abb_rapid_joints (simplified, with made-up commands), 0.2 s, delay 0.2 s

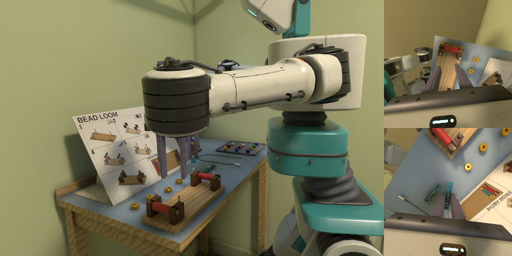R joints 101 36 -108 111 -86 76 -34, 412 -136 72, 0 0 -100, 96 29 0, 17. L joints 82 48 -77 121 89 -99 -15, 380 181 121, 0 0 -100, 100 6 0, 43. Torso joints 336. Base. Camera 165 774 358, 26 -95 -18, -97 -26 -4
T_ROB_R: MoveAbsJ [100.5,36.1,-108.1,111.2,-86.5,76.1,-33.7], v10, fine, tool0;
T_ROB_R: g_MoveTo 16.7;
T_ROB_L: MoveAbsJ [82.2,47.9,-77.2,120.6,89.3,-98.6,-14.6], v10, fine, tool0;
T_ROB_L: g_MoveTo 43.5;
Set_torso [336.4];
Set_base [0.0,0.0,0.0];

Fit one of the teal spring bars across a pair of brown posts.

T_ROB_R: MoveAbsJ [103.0,24.5,-103.1,112.2,-81.8,78.7,-47.0], v300, fine, tool0;
T_ROB_R: g_MoveTo 0.5;
T_ROB_L: MoveAbsJ [82.1,47.9,-77.2,120.6,89.2,-98.5,-14.6], v10, fine, tool0;
Set_torso [337.3];
Set_base [-0.2,0.0,0.0];
